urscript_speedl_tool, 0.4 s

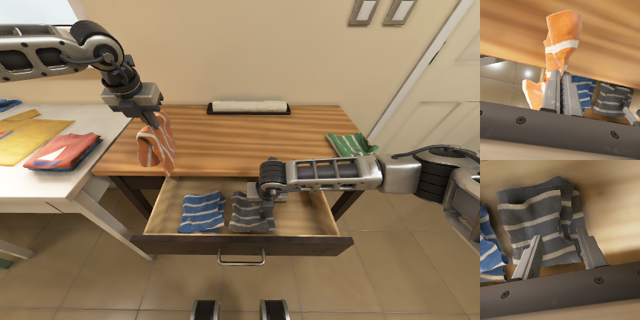R 75 502 292, 0 97 25, 100 0 0, 45. L -246 273 407, 0 96 29, 100 0 0, 3. Base. Head 0 46. Camera 1259, 0 72 70, 100 0 0

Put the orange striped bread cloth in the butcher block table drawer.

speedl(in_tool([-0.014, 0.001, 0.031, 0.00, 0.00, 0.00]), a=5) # right
rq_move(157) # right
speedl(in_tool([0.000, 0.000, 0.000, 0.00, 0.00, 0.00]), a=5) # left
rq_move(249) # left
set_base([0.000, 0.000, 0.000])
set_head([0.00, 0.00])
